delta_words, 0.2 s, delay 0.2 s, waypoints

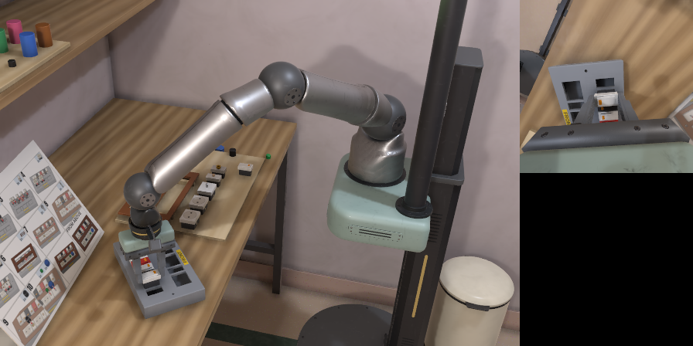R -224 928 1044, 0 100 0, -89 0 -45, 41. Base. Camera 996, 1 53 85, 100 -2 0

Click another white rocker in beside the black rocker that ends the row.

R down 12 away 1 tipaway 0 close 10 B500500500
